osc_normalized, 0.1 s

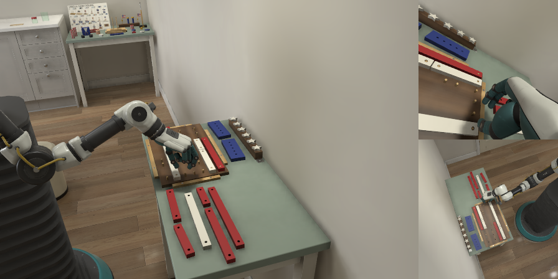R 530 -385 66, 6 -3 -100, 84 -54 6, 27, tips 15 26 125, 23 68 125, 6 68 125, -10 40 66, -21 39 60. Base. Camera 151 -1215 663, 44 75 -49, 85 -52 -4

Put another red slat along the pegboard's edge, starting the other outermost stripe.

[-0.051, -0.097, -0.002, 0.001, 0.002, 0.045, 0.45, 0.000, 0.000, 0.000, 0.000, 0.000, 0.000, 0.000, 0.000, 0.000, 0.000, 0.000, 0.000, 0.000, 0.000, 0.000, 0.000, 0.000, 0.000]
